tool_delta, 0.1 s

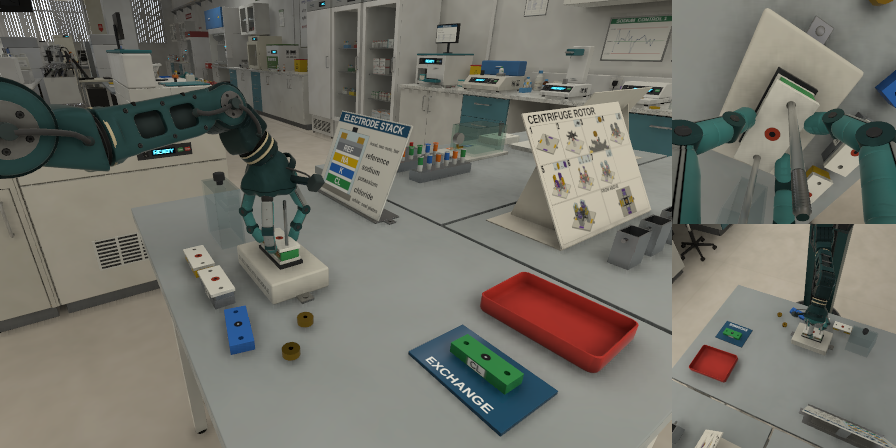R -112 308 625, 0 100 1, -85 0 -53, 46, tips 0 -37 152, 25 14 150, -25 15 150. Base. Camera 385, 0 41 91, 100 0 0

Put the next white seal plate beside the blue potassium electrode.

R500500496500500500485t500513497i492495497m509495497 B500500500
